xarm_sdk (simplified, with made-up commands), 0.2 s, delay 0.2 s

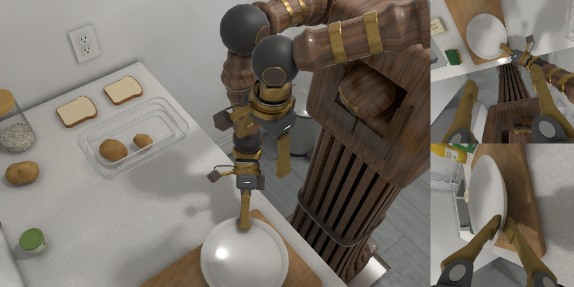R 449 -19 68, 50 61 -62, -40 -47 -79, 3. L 431 -10 360, 0 0 -100, 0 -100 0, 100. Camera 756 296 929, -36 -51 -78, -81 58 -1
right.set_servo_cartesian([448.8, -18.9, 68.2, -128.1, 0.5, -39.3])
right.set_gripper_position(26)
left.set_servo_cartesian([431.2, -9.5, 360.2, -179.8, 0.1, 0.1])
left.set_gripper_position(850)

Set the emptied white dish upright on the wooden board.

right.set_servo_cartesian([454.1, -10.1, 50.9, -138.0, 0.3, -38.7])
right.set_gripper_position(2)
left.set_servo_cartesian([430.8, -9.9, 360.0, -179.9, 0.0, 0.1])
